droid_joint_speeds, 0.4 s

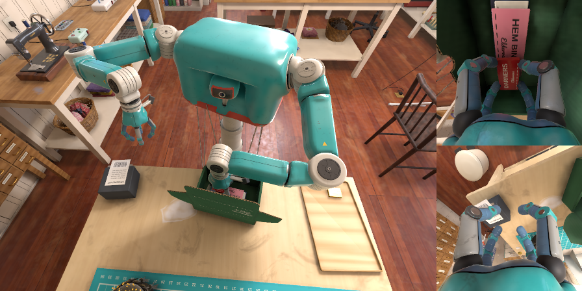R joints 76 56 -56 122 87 -98 35, 403 -186 1123, 17 0 -98, 69 71 12, 43, tips 0 -28 123, 28 0 123, 0 28 123, -28 0 123. L joints 64 39 -68 109 -107 90 137, 391 125 960, -1 0 -100, 55 84 -1, 47, tips 0 28 123, 33 0 123, 0 -32 123, -30 0 122. Torso joints 541. Base. Camera 674 273 1683, -52 -27 -81, -44 90 -2

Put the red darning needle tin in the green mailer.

[0.00, 0.00, 0.00, 0.00, 0.00, 0.00, 0.00, 0.66, 0.000, 0.000, 0.000, 0.000, 0.000, 0.000, 0.000, 0.000, 0.000, 0.000, 0.000, 0.000, -0.03, -0.02, -0.03, -0.03, -0.04, -0.03, -0.02, 0.75, 0.000, 0.000, 0.000, 0.000, 0.000, 0.000, 0.000, 0.000, 0.000, -0.003, 0.000, 0.002, 0.000, 0.000, 0.000, 0.000]
